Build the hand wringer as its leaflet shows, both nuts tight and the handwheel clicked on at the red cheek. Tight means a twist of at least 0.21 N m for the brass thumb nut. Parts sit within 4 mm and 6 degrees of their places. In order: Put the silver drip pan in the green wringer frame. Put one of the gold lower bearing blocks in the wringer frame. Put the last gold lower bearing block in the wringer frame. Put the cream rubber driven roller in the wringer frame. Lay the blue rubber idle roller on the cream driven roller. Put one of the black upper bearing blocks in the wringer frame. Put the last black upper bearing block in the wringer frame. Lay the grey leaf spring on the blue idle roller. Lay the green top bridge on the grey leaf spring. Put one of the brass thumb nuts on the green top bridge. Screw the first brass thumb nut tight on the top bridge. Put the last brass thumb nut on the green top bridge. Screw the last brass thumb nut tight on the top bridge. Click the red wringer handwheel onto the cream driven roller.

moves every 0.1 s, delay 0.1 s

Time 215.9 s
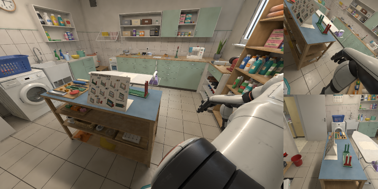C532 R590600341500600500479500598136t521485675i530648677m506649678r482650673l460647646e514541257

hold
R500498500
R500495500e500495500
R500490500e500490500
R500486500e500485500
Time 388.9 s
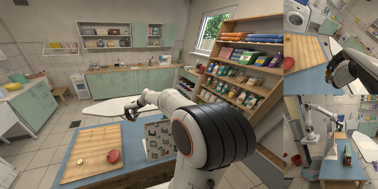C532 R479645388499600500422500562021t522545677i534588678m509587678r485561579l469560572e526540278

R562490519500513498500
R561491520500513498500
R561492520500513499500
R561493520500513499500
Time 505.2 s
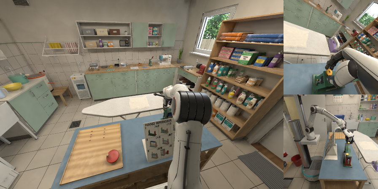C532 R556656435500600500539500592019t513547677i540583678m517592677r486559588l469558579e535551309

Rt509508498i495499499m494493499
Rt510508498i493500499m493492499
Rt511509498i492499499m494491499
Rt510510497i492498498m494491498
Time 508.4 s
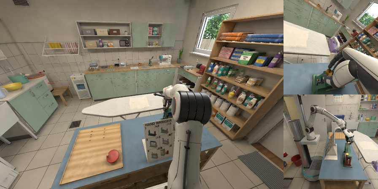C532 R556656435500600500539500592026t531543677i527596677m500585677r486559588l469558579e535551309

Rt488504500i508491500m511505500
Rt496507499i501493499m506498499
Rt502510499i496493499m502493499
Rt504511498i495494499m500492499
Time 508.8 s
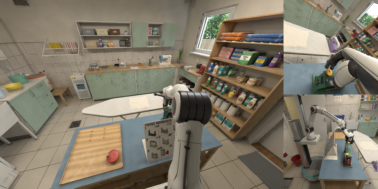C532 R556656435500600500539500592026t512544677i543586678m515596677r486559588l469558579e535551309

Rt505508499i497496500m499494499
Rt506508498i497497499m497494498
Rt508508498i496499498m496494498
Rt509508497i494500498m494493498
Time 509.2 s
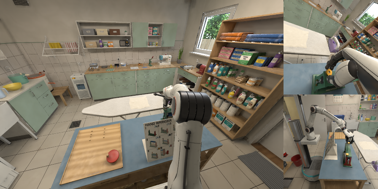C532 R556656436500600500539500592019t513547677i540583678m517592677r486559588l469558579e535551309

Rt510508498i493500499m493492499
Rt510509498i492499499m493491499
Rt509510498i493498499m495490499
Rt508511497i494497498m496491498
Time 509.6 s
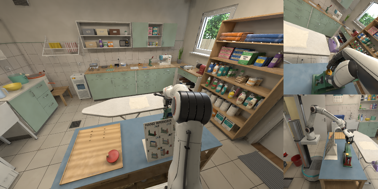C532 R556656435500600500539500592021t523546677i532590678m508587677r486559588l469558579e535551309

Ri495496498m498492498
Rt504500500i498502500m497499500
Rt503496500i500504500m496502500
Rt501496500i502504500m496504500
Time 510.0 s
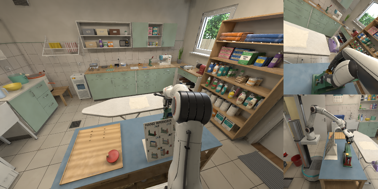C532 R556656435500600500539500592019t530547677i525592677m503582677r486559588l469558579e535551309

Rt495496500i506501500m501507500
Rt487497500i512496500m508510500
Rt482499500i515492500m514510500
Rt485502500i511491500m513506500
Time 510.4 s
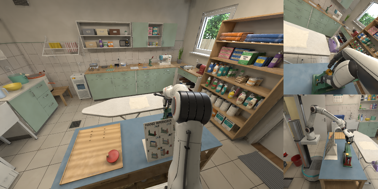C532 R556656435500600500539500592028t526542677i533594678m503589677r486559588l469558579e535551309

Rt493505500i504492500m508501500
Rt500509499i498493499m503495499
Rt503512498i495493499m500493499
Rt505509498i496496499m499493499
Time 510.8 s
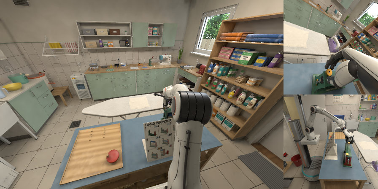C532 R556656435500600500539500592021t512546677i542584678m516594677r486559588l469558579e535551309

Rt506508498i496497499
Rt507508498i496498499m497494499
Rt508508498i495499499m495493499
Rt510508498i494500499m494492499
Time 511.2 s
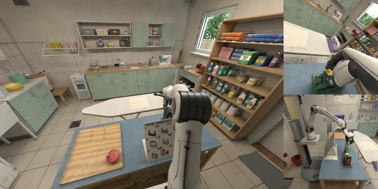C532 R556656435500600500539500592020t514547677i539584678m516591677r486559588l469558579e535551309

Rt510509497i492500498m493491498
Rt510510497i492499498m494491498
Rt508511497i493497498m495491498
Rt506511498i495496499m497492499
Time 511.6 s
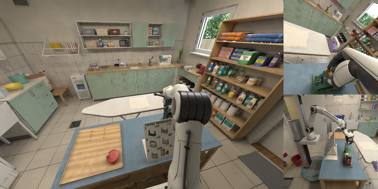C532 R556656435500600500539500592020t526546677i529591678m506585677r486559588l469558579e535551309

Rt504501500i497501500m497498500
Rt503498500i499504500m496501500
Rt503496499i500504499m496503500
Rt498496500i504502500m499505501
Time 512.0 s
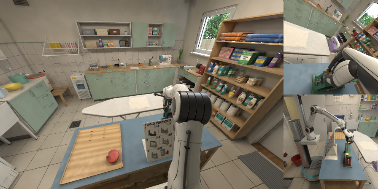C532 R556656435500600500539500592021t531546677i525594678m501583677r486559588l469558579e535551309

Rt490496500i510498500m506509500
Rt483498500i515493500m512510500
Rt482501500i513491500m514509500
Rt489504500i507492500m510503500
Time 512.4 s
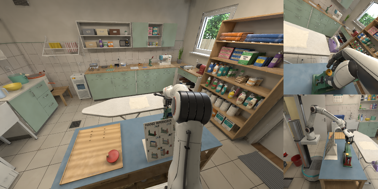C532 R556656435500600500539500592029t519542676i539591678m509593677r486559588l469558579e535551309

Rt497508499i500493499m505497499
Rt503511499i496493499m501493499
Rt504511498i495494499m500493499
Rt506508499i496497500m499494499
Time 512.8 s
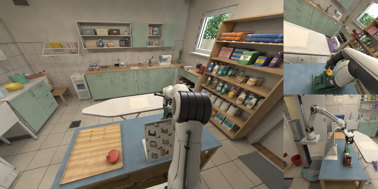C532 R556656435500600500539500592019t512547676i541583677m517592677r486559588l469558579e535551309

R500500499t507507498i496498499m497494498
Rt508507498i495499498m495493498
Rt510508498i494499499m494493499
Rt511509498i493500499m494492499
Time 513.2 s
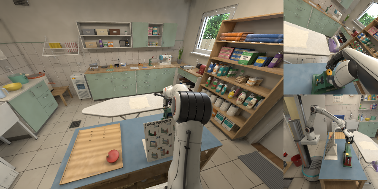C532 R556656436500600500539500592021t516546677i537586677m513590677r486559588l469558579e535551309

Rt511510498i493499499m494491499
Rt510511497i493498498m495491498
Rt508511497i494497498m496491498
Rt506511497i495496498m498492498
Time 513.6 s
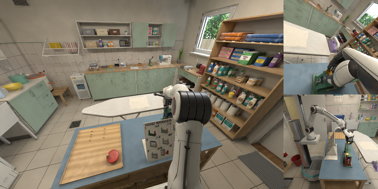C532 R556656436500600500539500592020t526546677i528591678m505585677r486559588l469558579e535551309

Rt505499500i498503500m496499500
R500499498t505497500i500505500m495501500
Rt503496499i503504500m497503500
Rt494496500i508500500m503507500
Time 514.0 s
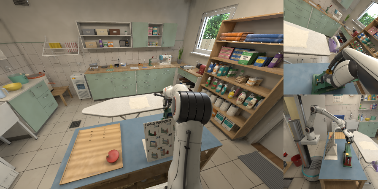C532 R556656435500600500539500592023t532545677i526595677m500583677r486559588l469558579e535551309

Rt486497500i513495500m510510500
Rt482500500i514491500m514510500
Rt486503500i509491500m512506500
Rt494506500i503492500m507500500
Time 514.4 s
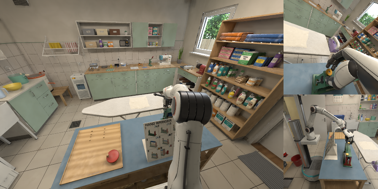C532 R556656435500600500539500592029t515542677i541589678m512595677r486559588l469558579e535551309

Rt501510499i497493499m503494499
Rt504511498i495493499m500492499
Rt505508499i496496499m499493499
Rt506507499i496497499m498494499
Rt507507498i496499498m496494498
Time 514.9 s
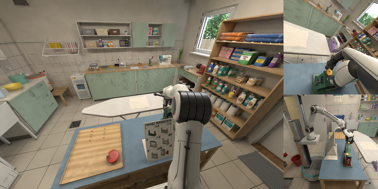C532 R556656435500600500539500592018t513548676i540583678m517592677r486559588l469558579e535551309

Rt509507498i494500499m494493498
Rt511507498i493500499m493492498
Rt512508498i493500499m493490498
Rt512509498i493499499m494489499
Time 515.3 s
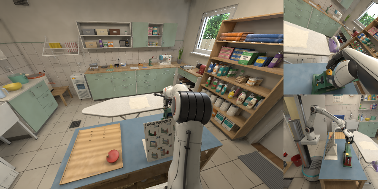C532 R556656435500600500538500592020t516547676i535587678m511591677r486559588l469558579e535551309

Rt511510497i493498498m495489498
Rt511510498i494496499m497490498
Rt507508498i497496499m499496499
Rt508502499i499499499m498500500
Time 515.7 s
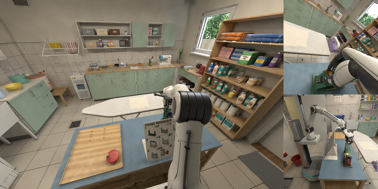C532 R556656435500600500538500592019t523547677i526592678m504582677r486559588l469558579e535551309

Rt509498499i500503499m496503500
Rt507497500i501504500m496503500
Rt500496500i504502500m499505500
R500499499t494496500i507500500m503506500
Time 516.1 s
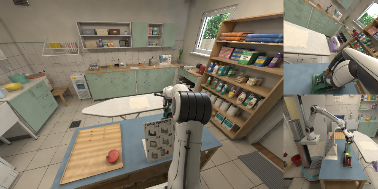C532 R556656435500600500539500592023t532545676i526595677m500584677r486559588l469558579e535551309

Rt491497500i508498500m506507500
Rt499500500i501500500m500499500
Rt500499500i499500500m500500501r500500501
Rt496497500i500500501m504504501r500498505l501498504
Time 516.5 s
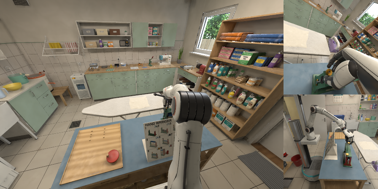C532 R556656435500600500539500592030t525541676i533595677m504590677r486559588l469558579e535551309

hold
Rt496503500m505498500r500499504l501498504
R499499499i501494500
R498499500t500505500m501495500
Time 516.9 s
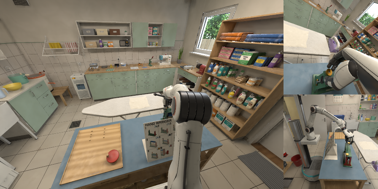C532 R556656435500600500539500592033t522539676i533595678m508593678r486557593l470556583e535551309

R498499500500502499500t500504500i500494500m501500500
R499499499500505500500i500494499
R499499499501509500500t500499500i500498499m500499499
R499500499500512500500t501512497i499493498m499491497r500500498l500500499
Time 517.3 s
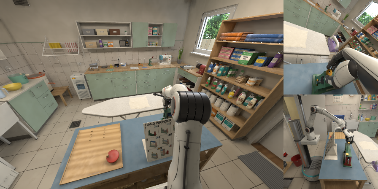C532 R556656436500600500542500591024t522544677i534589679m509590678r486557594l470556584e534551309

R499500499500514500500t503525492i497488496m499485494r500500496l501500496
R499499498500516500500t503533487i497483494m499482492r500500496
R500499498500516499500t504531488m499483493r500500496l501501496
R500499499500516499500t504527490i497485495r500500496l501501496
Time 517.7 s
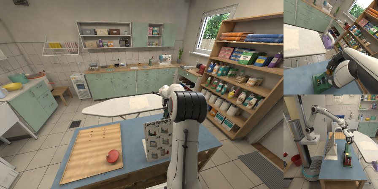C532 R555656436500600500560500580019t520547676i534586678m509589678r486557590l470556581e532552310

R500498499500516500500t505525492i497487496m499484494r500501496
R501499498499515500500t507527491i497486496m500483493r500501496l500501497
R501499498499514500500t509531489i497485495m500481492r500501496l500501497
R500499498499514499500m499481492r500501496l500501497
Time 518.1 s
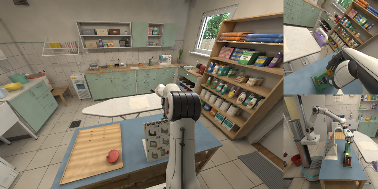C532 R555656436500600501576499564018t517547676i535585678m509589678r486558585l470557577e530554314

R500499498499514499500t511531489r500501496l500501497
R500499498499513500500
R501499498500510500500r499502498l500501498
R501499497500507500500
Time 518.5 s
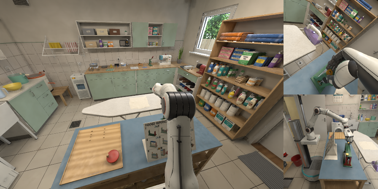C532 R555656436501600501588499548018t517548675i535585678m508589678r486559581l469558573e529557317

R501499497499506500500t512531488i496485494r499502499
R501499498499506500500
R500499498500499500500t513531488
R500499498
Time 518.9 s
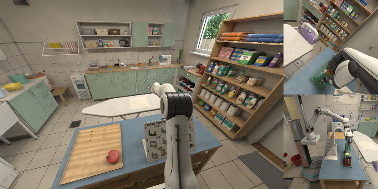C532 R555656436501600501591499541018t516548675i535584677m508589678r486560580l469559572e528558319

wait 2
Rt514531488
Rt509521494i497490497m500487495
Rt502505499i499498499m500497499
Rt500499500i500501500m500501500
Rt500499500i500501500m500501500
Rt501499500i500502500m500501500
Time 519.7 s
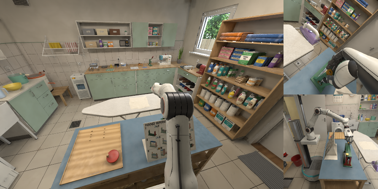C532 R555656436501600501590499544021t516546676i535586678m509590679r486561580l469559572e528558319

Rt501498500i500502500m500502500
Rt502495500i500505500m500504499r500499502l500499502
Rt503495500i499506500r501496505l501497507
Ri499504500m500500499r500498508l500498505
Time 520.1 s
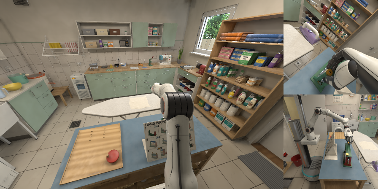C532 R555656436501600501590499543029t518542676i535591678m509594678r486560581l469558573e528558319

Rt502499500i499501500r500499505l501497505
Rr500500503l501499506
Rm500499500r500500503
Rt501500500l500501504
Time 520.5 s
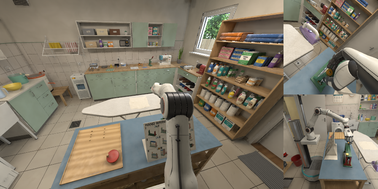C532 R555656436501600501590499543032t520540676i534593678m509593677r486557588l470555581e528558319

Rr500500503l500500502
Rr500500503
Rt501495500i500505500m500505500r500500503l501500501
Rt500489500i500511500m500511500r500500503
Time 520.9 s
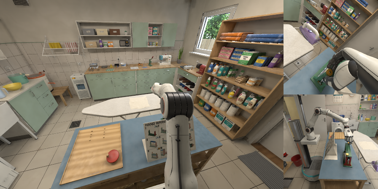C532 R555656436501600501590499543032t521540676i534593678m509593678r486557592l469555584e528558319

Rt500484500i500515500m500516500
Rt500483500i500517500m500517500
Rt500482500i500517500m500517500
Rt500482500i500517500m500517500
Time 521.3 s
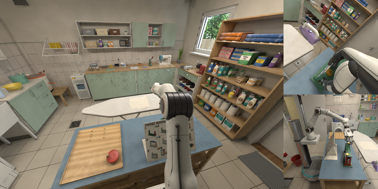C532 R555656436501600501590499543069t521522676i534612678m509612678r486557594l470556585e528558319

Rt500485500i500515500m500515500
Rm500509500
hold
hold
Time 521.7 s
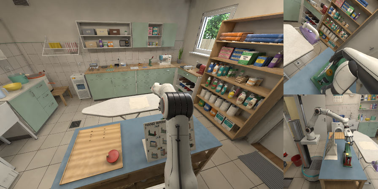C532 R555656436501600501590499543103t521504676i534629678m509629678r486557594l470556585e528558319

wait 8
R500495499
R500486499
R497476498501499500500
R487470495500497500500
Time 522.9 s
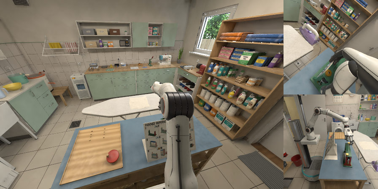C532 R555653436501600501590499543104t521504676i534629678m509629678r486557594l470556585e528557318

R474471490499494499500
R459478484498491498500
R448486477498489498500
R444492471498489498500
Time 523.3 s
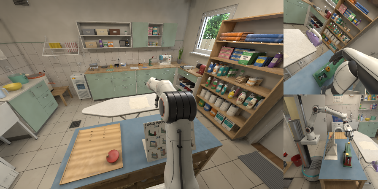C532 R542642431503600500585498552104t521504676i534629678m509629678r486557594l470556585e525552311

R445495467498489499500
R446498465498490499500
R447501464497491499500
R448503462497491499500
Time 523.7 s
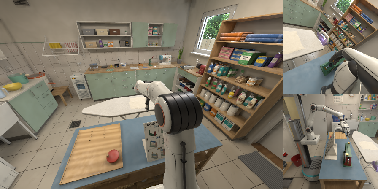C532 R518641417506600499576496565104t521504676i534629678m509629678r486557594l470556585e520546299

R449504461497491500500
R450506459498491500500
R451508459498492500500
R453509458497492500500
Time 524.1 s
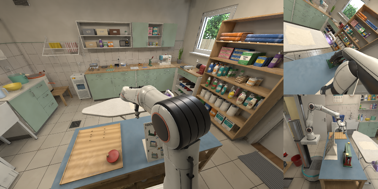C532 R496643400509600498566495575104t521504676i534629678m509629678r486557594l470556585e517543289

R454511457497492500500
R455513456497492500500
R456515455497491500500
R458517455497491499500
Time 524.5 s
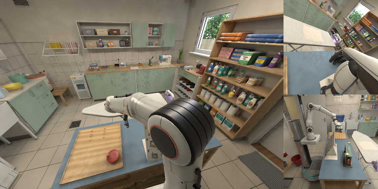C532 R476648382511599498556496582104t521504676i534629678m509629678r486557594l470556585e516542282

R459518454497491499500
R460521454497491500500
R463524453497491500500
R467527454497491500500
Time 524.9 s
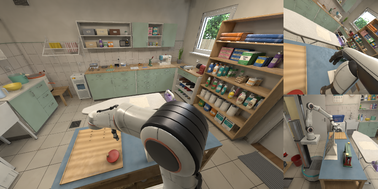C532 R461655365514599497546496589104t521504676i534629678m509629678r486557594l470556585e512542279

R470530456497490500500
R476531461497490500500
R482531467497492500500
R489530476497494500500
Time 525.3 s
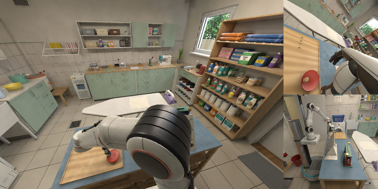C532 R447669345517599497531497595104t521504676i534629678m509629678r486557594l470556585e506543277

R494528483
R497523491498498501500
R500517496499499501500
R501508499
